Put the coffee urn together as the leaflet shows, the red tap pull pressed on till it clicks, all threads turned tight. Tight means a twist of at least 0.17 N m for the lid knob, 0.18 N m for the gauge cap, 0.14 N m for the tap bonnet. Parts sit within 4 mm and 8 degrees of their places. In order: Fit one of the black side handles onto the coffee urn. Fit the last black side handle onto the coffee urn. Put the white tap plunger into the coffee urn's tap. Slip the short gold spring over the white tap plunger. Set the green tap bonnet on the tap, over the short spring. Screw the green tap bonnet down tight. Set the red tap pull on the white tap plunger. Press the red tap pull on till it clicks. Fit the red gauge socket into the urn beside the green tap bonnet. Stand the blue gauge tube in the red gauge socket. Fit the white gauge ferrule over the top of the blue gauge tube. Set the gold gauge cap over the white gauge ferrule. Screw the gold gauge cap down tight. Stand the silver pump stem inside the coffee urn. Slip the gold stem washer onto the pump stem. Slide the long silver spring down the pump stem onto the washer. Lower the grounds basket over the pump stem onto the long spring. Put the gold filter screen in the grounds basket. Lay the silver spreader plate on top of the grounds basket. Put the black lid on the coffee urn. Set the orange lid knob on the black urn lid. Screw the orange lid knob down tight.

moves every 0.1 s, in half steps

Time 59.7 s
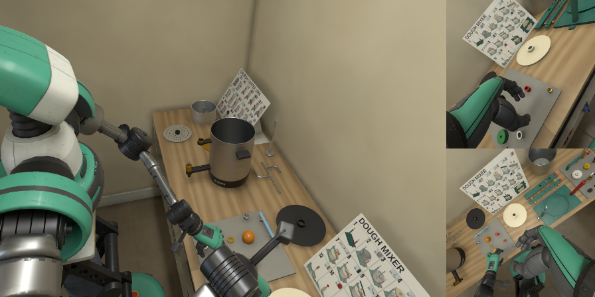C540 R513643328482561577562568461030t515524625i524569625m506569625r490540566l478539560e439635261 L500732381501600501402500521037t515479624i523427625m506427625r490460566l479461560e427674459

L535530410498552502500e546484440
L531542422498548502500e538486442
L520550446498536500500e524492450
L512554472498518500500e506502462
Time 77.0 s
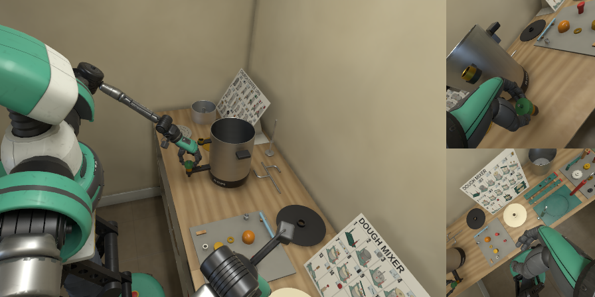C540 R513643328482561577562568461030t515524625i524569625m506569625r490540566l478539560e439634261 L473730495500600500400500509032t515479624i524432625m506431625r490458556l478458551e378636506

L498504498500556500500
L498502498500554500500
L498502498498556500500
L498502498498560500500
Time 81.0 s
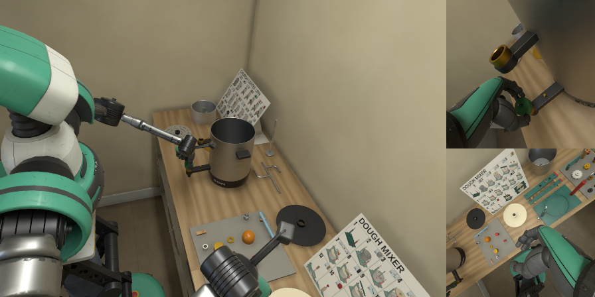C540 R513643328482561577562568461030t515524625i524569625m506569625r490540566l478539560e439634261 L472731496500600500520500402036t515480625i524428625m506429625r490459566l478461560e397663493

L500500500500508500500m500502500
L500500500500530500500i500505500m500500499e484480518
L502500500498556500500t500496499i500502499m500502499
L502500502498586500500t501489498i499505498m500506498r500500498l500499499
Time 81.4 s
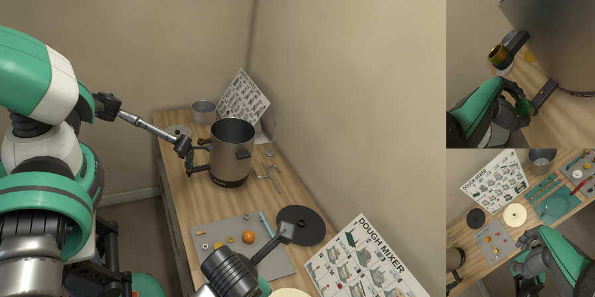C540 R513643328482561577562568461030t515524625i524569625m506569625r490540566l478539560e440635261 L472731496500600500494500400035t515480624i524430625m506430625r490459566l478461560e393660496

L500500502500604502500t501486497i499506498m500507498r500500497l501500497
L500498502500612500500t501485498i499507499r500500497l501499497
L500498502500614500500t500484497m500507498r500500497
L502498502498614500500t500482496i499508498m500508498r500500497l501499498
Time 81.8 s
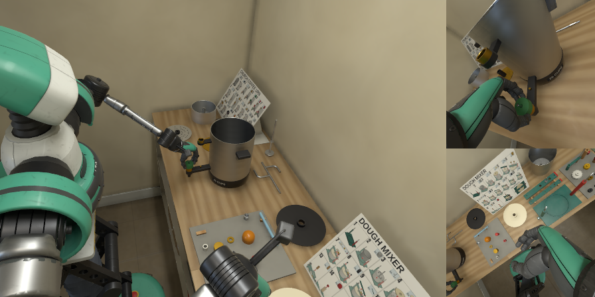C540 R512642328482561577562568461030t515524625i524569625m506569625r490540566l478539560e440635261 L472731496499600500426500433033t516479624i524431625m506431625r490459562l479460556e381647503

L500500502498612500500l500500498
L500500502498596500500t499483496r500500497l500500498
L500500502498578500500l500500498e500462510
L500500502498566500500
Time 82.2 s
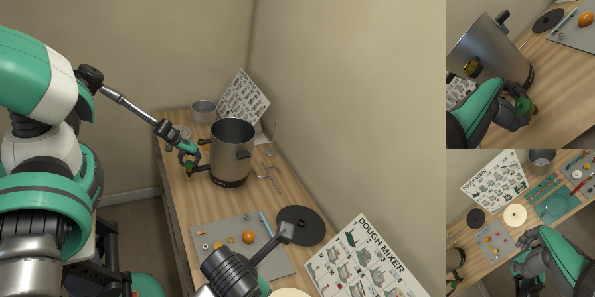C540 R513643328482561577562568461030t515524625i524569625m506569625r490540566l478539560e440635261 L473731495499600500401499484032t516479624i524431625m506431625r490460559l479460554e377638506

L500498502498558500500r500499498l500499498
L500500502498552500500
L500500504498550500500
L500498502498552500500r500499499l500499499
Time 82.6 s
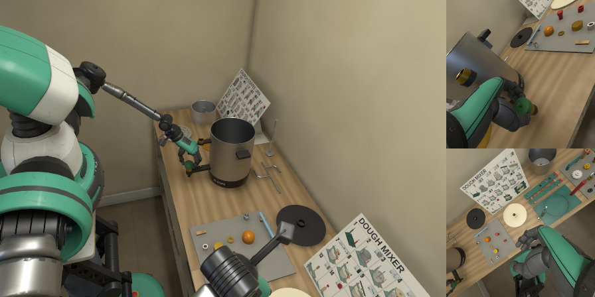C540 R513643328482561577562568461030t515524625i524569625m506569625r490540566l478539560e440634261 L473731496500600500403500526032t516478624i524431625m506431625r490459557l478459552e380636506

L500498502498554500500
L502498502498558500500
L502498502498552498500t499484496r499499499
L502496500498532498500
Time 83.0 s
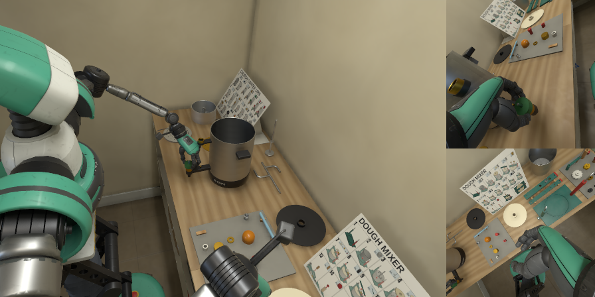C540 R513643328482561577562568461030t515524625i524569625m506569625r490540566l478539560e439634261 L473731496500600500417500555033t516479624i524431625m506431625r490458556l478458551e383639506

hold
hold
L502498502500496500500t498488498i499506499m500506498
L502498502500490500500t499495499i500503499m500503499
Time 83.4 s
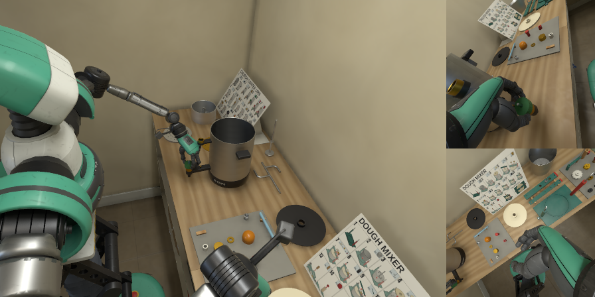C540 R512643328482561577562568461030t515524625i524569625m506569625r490540566l478539560e440634261 L473731496500600500419501558033t516479624i524431625m507431625r489457556l478458551e383640506

L500498502500470500500t500501500i500499500m500499500
L500500502502452502500m500499500
L500500502502444502500t500501500i500498500m500498500
L500500502500446500500t500502500i500498500m500498500
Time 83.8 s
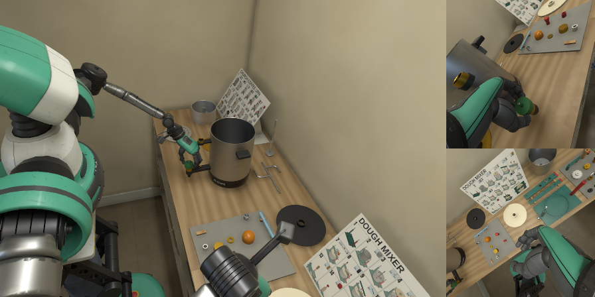C540 R513643328482561577562568461030t515524625i524569625m506569625r490540566l478539560e439634261 L473731496500600501405499531037t515481624i524428625m507429625r489457556l478458551e381637506

L498500500500450500500t501504500i500496500m500496500
L498500498500450500500t501503500
L500500498500448500500t500501500m500497500r500501502l501502503
L500498502500442500500t499499500i500499500m500498500r501502506l500501503
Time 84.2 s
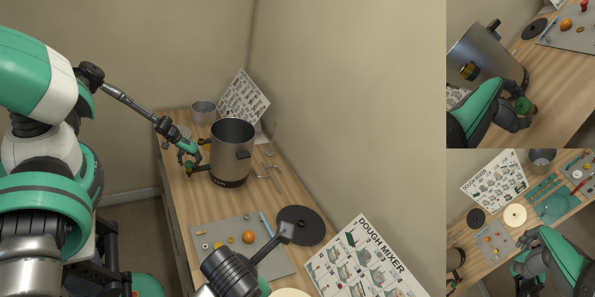C540 R513643328482561577562568461030t515524625i524569625m506569625r490540566l478539560e440634261 L472731496499600500400499497044t516484624i524425625m507425625r490458558l478459553e378636506

L502498502502436498500r500501504l501502505
L502498502502424498500i500499500l500501503
L502500500502406498500r500500502
L500500500502392498500l500500502
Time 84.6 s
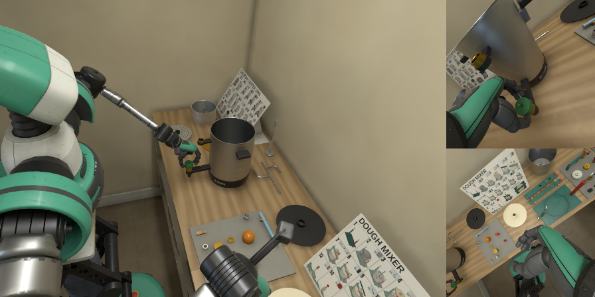C540 R512642328482561577562568461030t515524625i524569625m506569625r490540566l478539560e440634261 L472731496500600500417500444044t515483624i524424625m507424625r490459562l478461556e379640505

L500500500502384498500r500500502
L498500500500382500500r500500502l501500502
L498500498500382500500r500500502
L498500496500390502500r500500502l501500501e572564460
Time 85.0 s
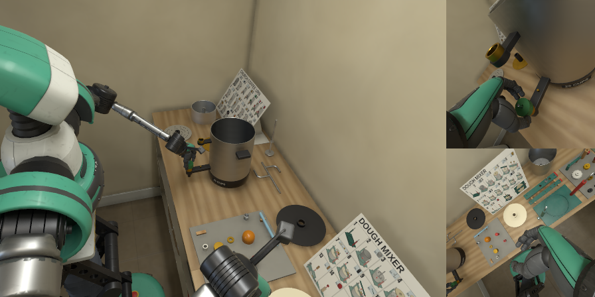C540 R513643328482561577562568461030t515524625i524569625m506569625r490540566l478539560e440634261 L472731496501600500473500404044t515483624i524424625m507424625r490459564l479461559e389654500

L500500496500404502500l500500501
L500498498500430502500r500501501
L498502498500462502500r500501501
hold
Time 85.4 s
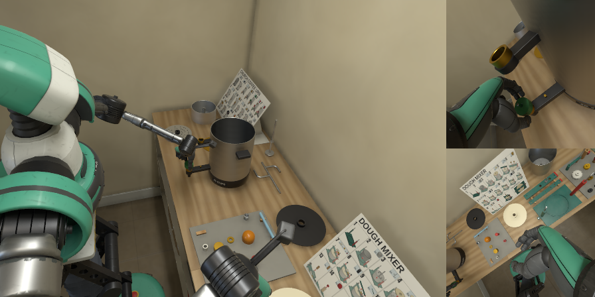C540 R513643328482561577562568461030t515524625i524569625m506569625r490540566l478539560e439634261 L472731496501600500524500403044t515483624i524424625m507424625r490460566l478461559e398661494

L500500500
hold
Lt500498500i500502500m500502500
L500500500500504502500t500495500i500505500m500505500
L500498500500506500500
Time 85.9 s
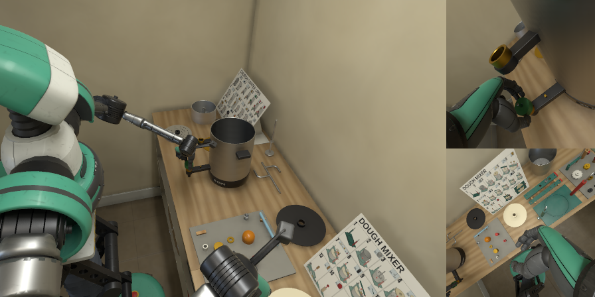C540 R513643328482561577562568461030t515524625i524569625m506569625r490540566l478539560e439634261 L472731496500600500523500403040t515481624i524426625m507426625r490460566l478461560e398661494

L500498500500506500500t500496500i500505500m500505500
L498500500500506500500t500501500i500505500m500505500
Li500502500m500501500
L500500500500506500500t500493499i499502500m499502499
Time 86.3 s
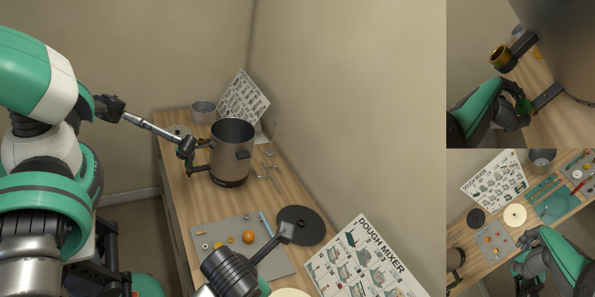C540 R512643328482561577562568461030t515524625i524569625m506569625r490540566l478539560e439634261 L472731496500600500520500402036t515481625i524430626m507430626r490460566l478461560e398661495

L500500500500526500500t500485497i499504499m499504498r500500497l501500498
L500500500500552500500t501481496i499507498m499508497
L500500502500580500500r500500497l501500497
L500500502500600500500t501482496i499509498m500508498r500500497
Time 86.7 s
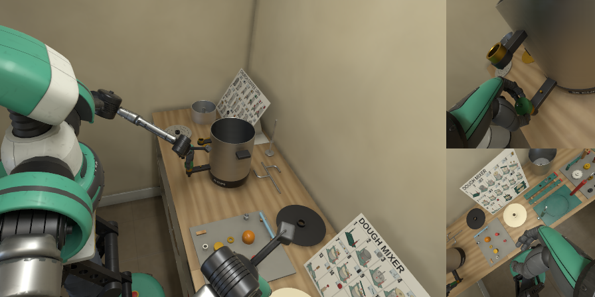C540 R513643328482561577562568461030t515524625i524569625m506569625r490540566l478539560e439634261 L472731496500600500488500401033t515478624i524430625m506430625r490460563l479461557e392657498

L500500502500612500500i499508498r500500497l501500498e438428538
L502500502498616500500t500482496r500500497l500500498
L502500502498616502500r500500497l500500498
L500502502498616502500
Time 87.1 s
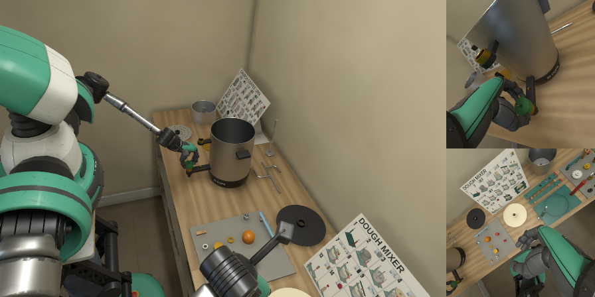C540 R512642328482561577562568461030t515524625i524569625m506569625r490540566l478539560e439634261 L472731495499600500421499438032t516478624i524431625m506431625r490460560l479461554e381643504

L500500502498600500500r500499498l500499498
L500500502498580498500
L500502502498566498500
L500502502498558500500r500499499l500499498
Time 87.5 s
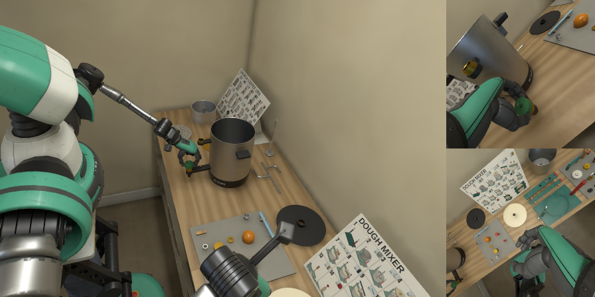C540 R512643328482561577562568461030t515524625i524569625m506569625r490540566l478539560e439634261 L472731495500600500400500493032t515478624i524431625m506431625r490459558l479460553e378637506

L500500502498552500500e514486504
L500500502498548500500
L500500502500548500500r499499499
L500500502500550500500
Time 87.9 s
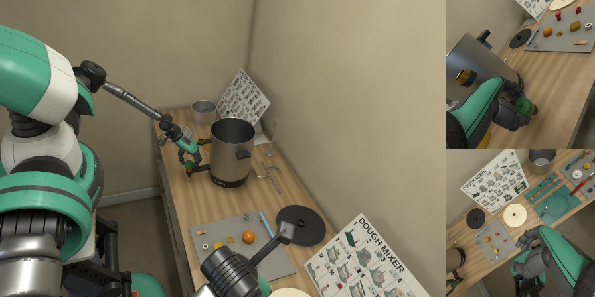C540 R513643328482561577562568461030t515524625i524569625m506569625r490540566l478539560e439634261 L472731496500600500404500527032t516478624i524430625m506431625r490458557l478459551e380635507

L500500502498556500500
L502500500498558500500
L502498500498542498500
hold
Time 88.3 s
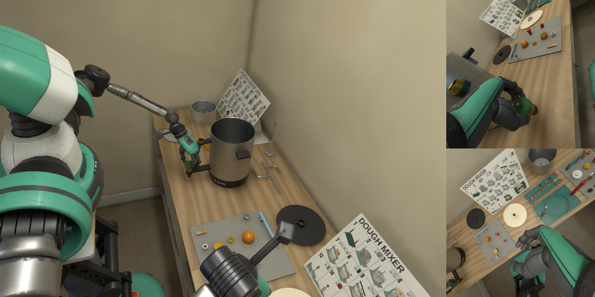C540 R512643328482561577562568461030t515524625i524569625m506569625r490540566l478539560e439634261 L472731496500600500418500557032t516478624i524430625m506431625r490458556l478459551e384638506

L502500500500504500500t498483496r500499499
hold
hold
L502498500500496500500t499490498i499505499m500504498
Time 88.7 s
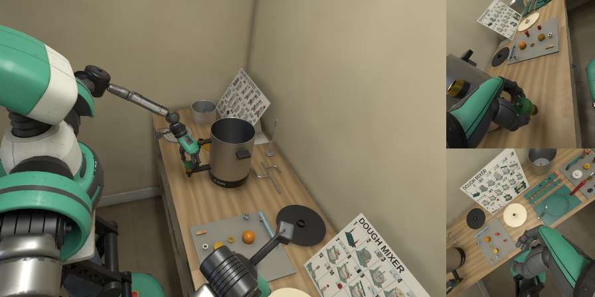C540 R512642328482561577562568461030t515524625i524569625m506569625r490540566l478539560e439634261 L472731496500600500420500560032t515478624i524430625m506430625r490457556l478459551e384639506

L502500502500490500500t500499500i500501500m500501500
L500500502500470502500t501501500i500499500m500499500
L500500502500452502500t501501500i500498500m500498500
L500500500500446500500t500501500i500498500m500498500
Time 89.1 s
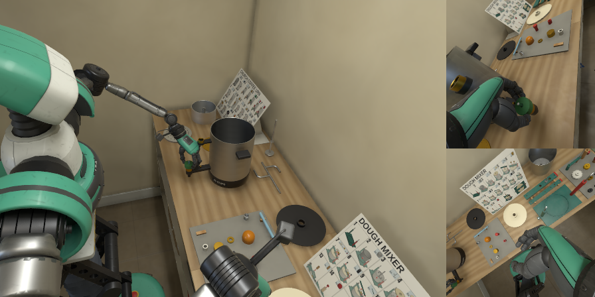C540 R513643328482561577562568461030t515524625i524569625m506569625r490540566l478539560e439634261 L473731496499600500410499544036t515480624i524428625m506429625r490457556l478459551e382637506

L500500500502450498500t500502500i500498500m500497500
L500500500502452500500t500504500i500496500m500496500
L500500498500452500500i500497500r500501501
L500500500500450500500t500501500m500498500r500503503l500500503
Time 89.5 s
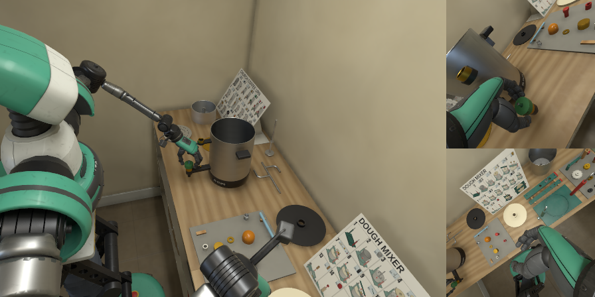C540 R512643328482561577562568461030t515524625i524569625m506569625r490540566l478539560e439634261 L473731496499600500401499512044t515483624i524425625m506425625r490458556l478459551e380635507

L500500500500444500500m500499500r500502506l500501503
L500498502502438498500l501502506
L500498502502430498500r500500503l500501504
L502498502502412498500r500500502l500500503
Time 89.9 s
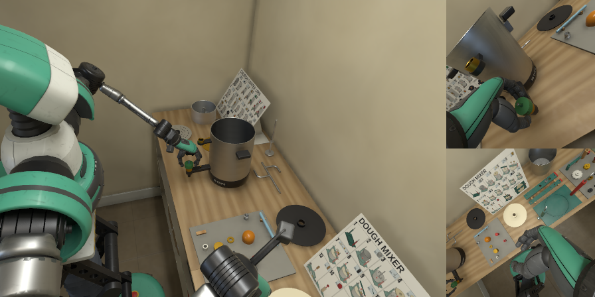C540 R512643328482561577562568461030t515524625i524569625m506569625r490540566l478539560e439634261 L472731496500600500404500471044t515483624i524424625m506424625r490460562l478460556e378637506

L502500500500394498500i499499500r500500502l500500502
L500500500502384498500r500500502
L500500500502380500500r500500502l501500501e560566476
L498500498502380502500r500500502l501500501
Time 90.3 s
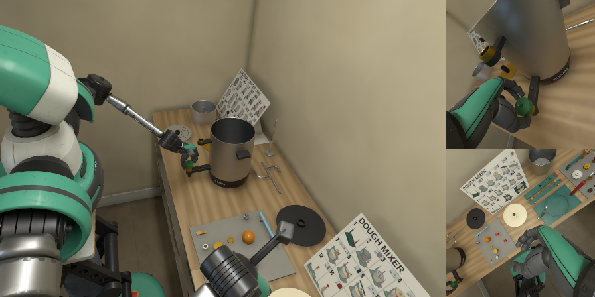C540 R512643328482561577562568461030t515524625i524569625m506569625r490540566l478539560e439634261 L472731496501600500450500413044t515483624i523423625m506424625r490460564l478460558e386648503

L500498498500386502500
L498500498500402502500r500500501
L498500498500422502500
L498500496500456502500
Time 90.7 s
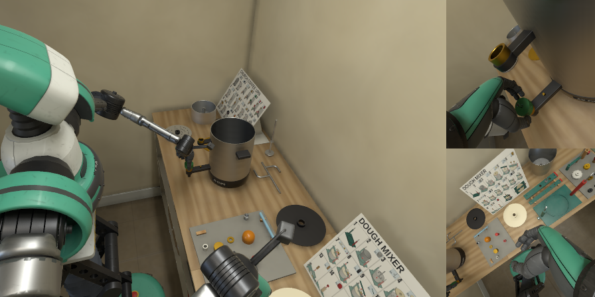C540 R513643328482561577562568461030t515524625i524569625m506569625r490540566l478539560e439634261 L472731496501600500517500401044t515483624i523423625m506424625r490460566l479460559e398659496

L500500498500484502500
hold
L500500500500500500500
hold
Lt500499500m500501500
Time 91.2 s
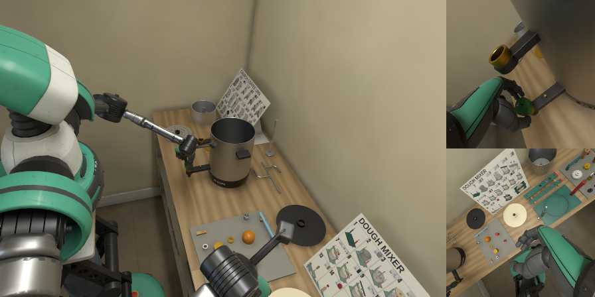C540 R512643328482561577562568461030t515524625i524569625m506569625r490540566l478539560e439634261 L472731496500600500524500403044t515483624i523423625m506424625r490460566l479460559e399660495

L500500500500502500500t500495500i500505500m500505500
L500500500500506500500t500495500
L498500500500508500500t500495500i500505500m500505500e498490508
Lt499500500i500505500m500505500
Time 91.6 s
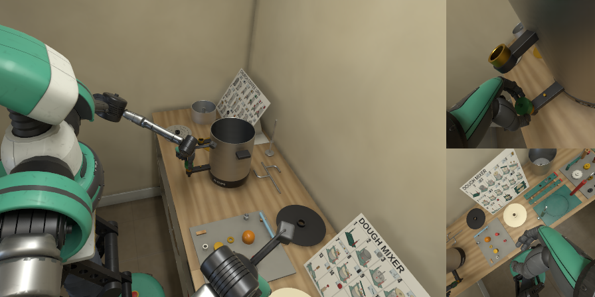C540 R513643328482561577562568461030t515524625i524569625m506569625r490540566l478539560e439634261 L472731495500600500521500402036t516479625i523428625m506428626r490460566l479460559e399659495

L500498502500504500500i501500500m500506500
L500498500500504500500t499497499i501500500m500501499
L500500500500522500500t500489498i500503499m500502498r500500499l500500499
L500500500500546500500t501483497i499507499m500505498r500500497l500500497
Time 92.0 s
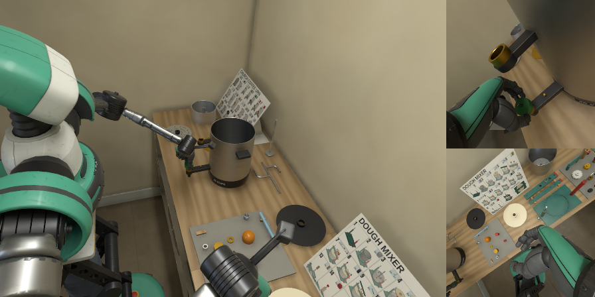C540 R513643328482561577562568461030t515524625i524569625m506569625r490540566l478539560e439634261 L472731496500600500515500401035t516479624i524429625m506430625r490460566l479460559e398658496

L500500502500574500500t500487498i499506499m500506498
L500500502500598500500t501486497m500507498r500500497
L500500504500612500500t501484497i499506499m500508498r500500497l501499498
L502500502498616500500t501482496i499507499l501499498
